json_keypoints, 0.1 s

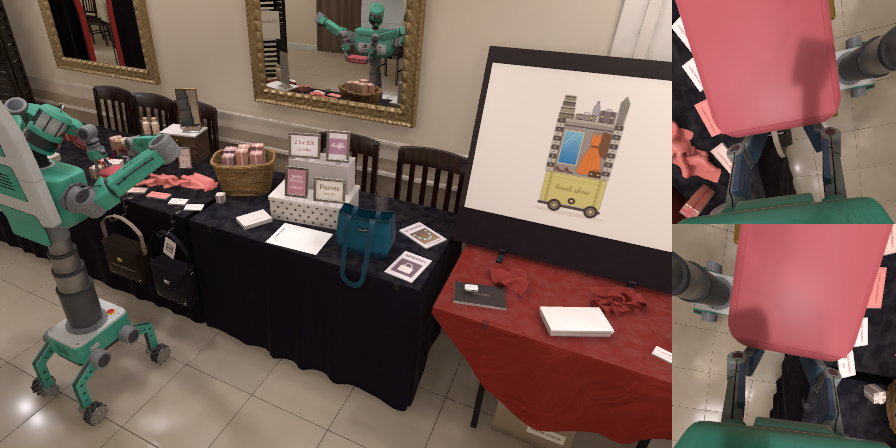R 402 -105 267, 0 27 -96, 100 0 0, 45. L 403 102 267, 0 -27 -96, -100 0 0, 44. Base. Camera -1081 -1982 1345, 76 39 -52, 46 -89 -1
{"right": {"points": [401.3, -137.6, 382.4, 369.3, -104.5, 266.9, 433.8, -104.7, 267.0]}, "left": {"points": [402.8, 133.6, 383.1, 370.8, 101.6, 267.4, 434.9, 101.5, 267.5]}, "base": [0.0, 0.0, 0.000]}

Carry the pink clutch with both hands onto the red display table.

{"right": {"points": [400.4, -134.8, 383.3, 368.6, -101.3, 268.0, 432.9, -101.0, 268.3]}, "left": {"points": [402.5, 132.0, 384.3, 370.9, 98.8, 268.9, 434.6, 98.8, 269.1]}, "base": [-0.7, -8.0, 0.000]}
